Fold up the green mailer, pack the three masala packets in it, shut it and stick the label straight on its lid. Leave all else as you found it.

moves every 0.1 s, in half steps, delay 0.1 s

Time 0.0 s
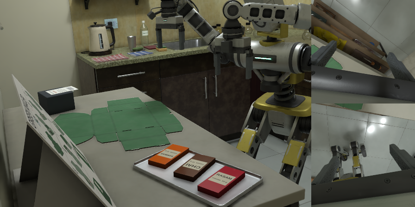C517 R510559629500600500428500569110e528521697 L559573553500600500572500431110e630531547

hold
R500494500 L500494500
R500482500e500482500 L500482500e500482500
R500464500e500464500 L500466500e500464500
R500454500e500456500 L500454500e500456500
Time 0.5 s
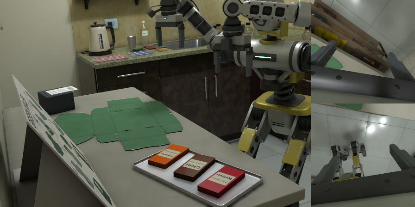C517 R510555629500600500428500569110e528519697 L559570553500600500572500431110e630530547

R500450500e501456498 L500450500e499456502
R500454500e501458498 L500454500e499458502
R500462500e500460500 L500462500e500462500
R500474500e497464503 L500474500e501464496
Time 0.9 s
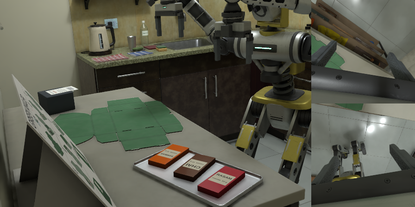C517 R510545629500600500428500569110e528509696 L559560553500600500572500431110e630520548

hold
hold
R500502500
hold
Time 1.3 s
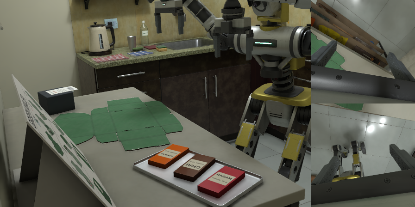C517 R510543629500600500428500569110e528505697 L559558553500600500572500431110e630516547

hold
B502500500
B509500500
B521500500
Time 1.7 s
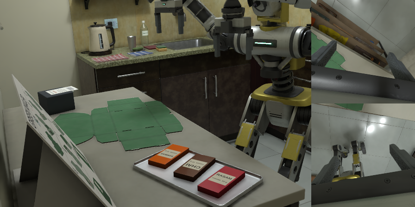C517 R509543628500600500428500569110e527505696 L558557552500600500572500431110e629516546

B535500500
B546500501
B554500501
B559500501
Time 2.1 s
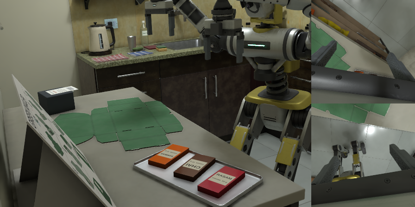C517 R496543614500600500428500569110e514505682 L545558538500600500572500431110e616515532

B561500500
B559500500
B554500501
B546500501
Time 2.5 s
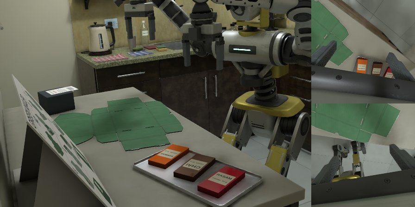C517 R478543595500600500428500569110e495505663 L527558519500600500572500431110e598516513

B536500500
B523500500
B510500500
B501500494
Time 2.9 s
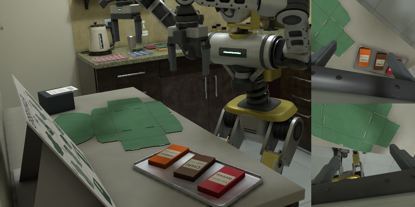C517 R470543586500600500427500569110e488505655 L519558511500600500572500431110e591516506

B499500482
B500500468
B500500455
R499500502 L498500501 B500500444
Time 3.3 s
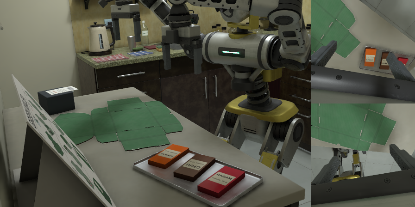C517 R469543595500600500432500574110e490505660 L513558516500600500567500426110e585516505

L499500502 B501500436
B501500431
B500500429
R501500502 B500500430
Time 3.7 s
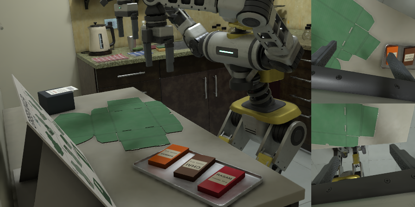C517 R469543618500600500449500586110e502505677 L496558532500600500551500414110e565516507

L501498502 B500500435
B500500442
R501500498 B500500452
L501500498 B500500465
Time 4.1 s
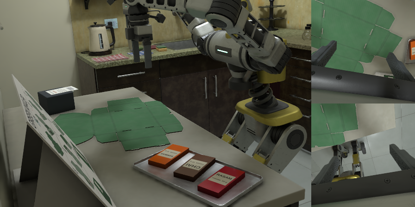C517 R474543643500600500468500595110e521505695 L482558553500600500532500405110e542516515

B500500479
R499500498 B500500492
R499500496 L501500498
hold
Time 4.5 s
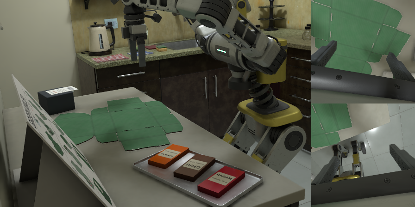C517 R475543646500600500471500596110e524505697 L480558556500600500529500404110e539516516

hold
hold
L499500498
L496506486502502499500
L487516460504504501500e499526471
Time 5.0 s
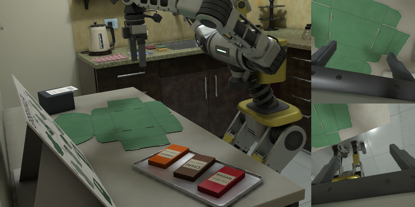C517 R475543646500600500471500596110e524505697 L480558555500600500528500404110e539516515

L477532423505506503500e501546450
L474550389507506502500e509564433
L481566366507506502500e518576427
L493574357e527580429
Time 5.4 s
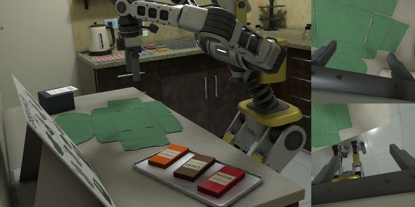C517 R475543646500600500471500596110e524505697 L475568532499600506524506403110e541529502

L505572364498502501500e533574437
L512562389e529552455
L512540430498500499500e520532474
L507516471
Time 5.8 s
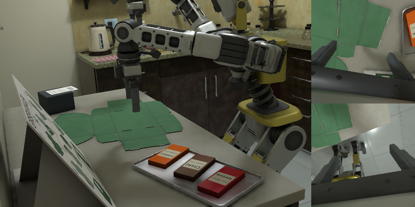C517 R475543646500600500471500596110e524505697 L477582508499600505523505403110e547542491

L500502494
hold
hold
L501500502
hold
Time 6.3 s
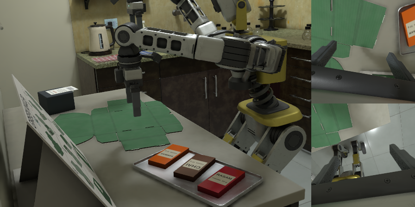C517 R475543646500600500471500596110e524505697 L477582508499600504523505403110e547542491

R499498504498504501500
R496498509495510503500
R491496515491514505500
R489496522487518506500e518508522
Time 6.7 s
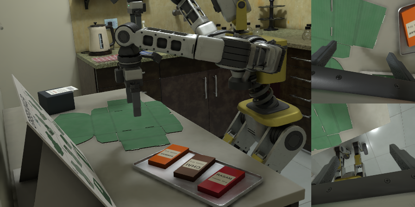C517 R474542648498600496477503597110e525506699 L477582508499600504523505403110e547542491

R488494526484524509500e524510529
R489494530482530509500e526516535
R484494533477532508500e527520538
R483496536473536507500e527526540
